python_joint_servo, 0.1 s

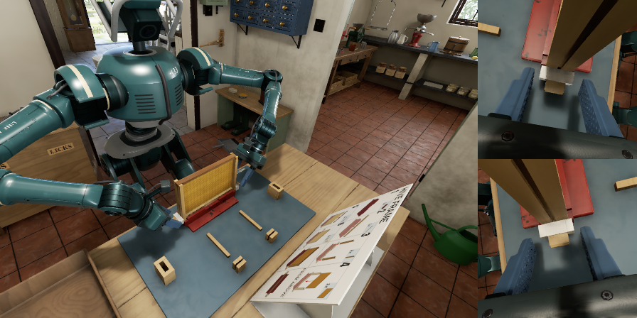R joints 73 69 -92 117 -77 49 -48, 387 -177 66, 4 59 -81, 100 -8 0, 50. L joints 82 52 -100 110 -74 49 -47, 408 96 71, -5 -59 -81, -100 8 0, 50. Torso joints 350. Base. Camera 811 -415 648, -50 63 -60, 75 66 7
right.servo_j([1.280, 1.199, -1.613, 2.044, -1.340, 0.860, -0.842])
right.gripper.move(0.050)
left.servo_j([1.438, 0.900, -1.753, 1.919, -1.289, 0.847, -0.822])
left.gripper.move(0.050)
torso.move(0.350)
base.move(0.000, 0.000, 0.000)

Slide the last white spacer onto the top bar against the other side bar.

right.servo_j([1.314, 1.309, -1.561, 2.067, -1.238, 0.947, -0.928])
left.servo_j([1.480, 1.006, -1.711, 1.956, -1.217, 0.935, -0.883])
